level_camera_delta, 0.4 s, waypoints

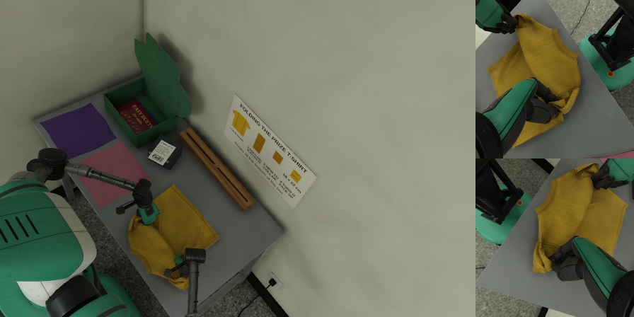R 91 1492 417, 28 88 -39, -51 48 71, 0, tips 13 51 120, 19 58 126, 3 52 124, -13 50 122, -28 52 109. L -114 1489 647, -34 88 32, -64 -47 61, 0, tips 9 -46 121, 18 -58 126, 3 -59 126, -13 -51 122, -28 -52 109. Base. Camera 1534, 16 82 54, 98 -19 0

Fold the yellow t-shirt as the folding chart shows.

R488517521507500504500t506520489i500480491m501494497l500500500 L513515492495500494500t509475487i501521491m501511495r500500500l500499500 B500500500
